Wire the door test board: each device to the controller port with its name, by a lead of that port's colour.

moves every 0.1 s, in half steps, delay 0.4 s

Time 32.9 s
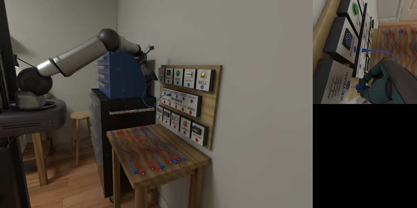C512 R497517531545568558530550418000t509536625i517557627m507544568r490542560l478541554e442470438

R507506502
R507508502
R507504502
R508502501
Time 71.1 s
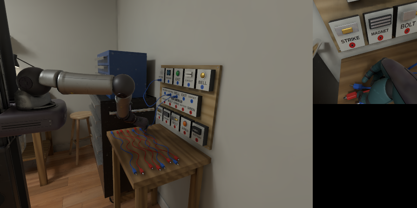C512 R478603519502569572600500497011t514529625i515565626m507544574r490540566l479539559e463518411

R509532511
R500524503
R496514498
R493510498
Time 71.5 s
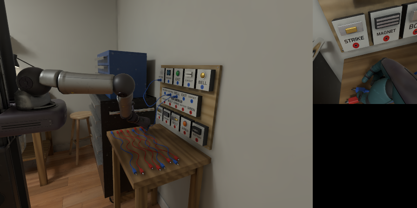C512 R481605524497570572600500504011t514529625i515565626m507544574r490540566l479539559e463518413

R493508498t500499500
R492506499
R494504500
Rl500500501
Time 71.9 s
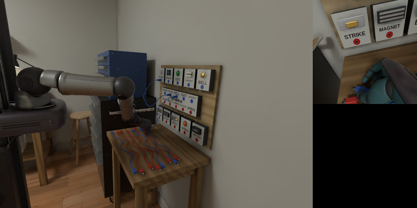C512 R481609524496570572600500505009t515530624i515565626m507544574r490540566l479539559e463521414

hold
Rt499498500
Ri499499500
hold
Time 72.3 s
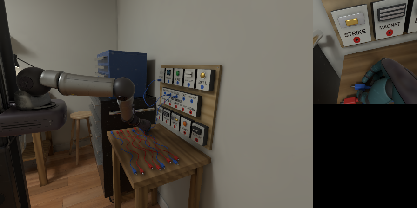C512 R481609524496570571600500505010t516530624i515565626m507544574r490540566l479539559e463522414

Rl501500500
hold
Ri500499499
Rt499499501
Rt499500501i500496500
